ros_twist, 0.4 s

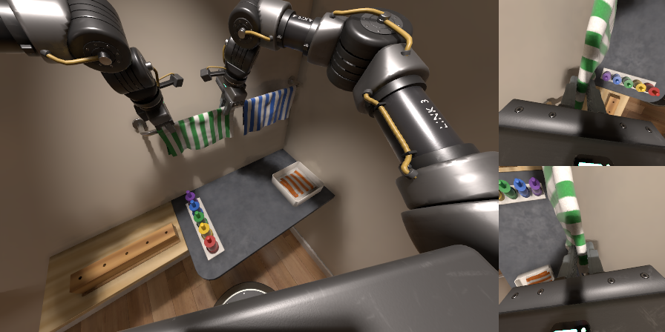R 686 -36 455, 31 30 -90, 85 33 40, 18. L 618 145 454, 40 -3 -91, -87 -33 -37, 18. Base. Head -11 49. Camera 128 -15 771, 65 -13 -75, -20 -98 0

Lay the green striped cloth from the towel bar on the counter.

right_twist: {linear: {x: -0.004, y: -0.003, z: 0.014}, angular: {x: 0.00, y: 0.00, z: 0.00}}
right_gripper: {position: 0.014}
left_twist: {linear: {x: -0.005, y: -0.004, z: 0.013}, angular: {x: 0.00, y: 0.00, z: 0.00}}
left_gripper: {position: 0.014}
cmd_vel: {linear: {x: 0.000, y: 0.000}, angular: {z: 0.000}}
head: {pan: 0.00, tilt: 0.00}
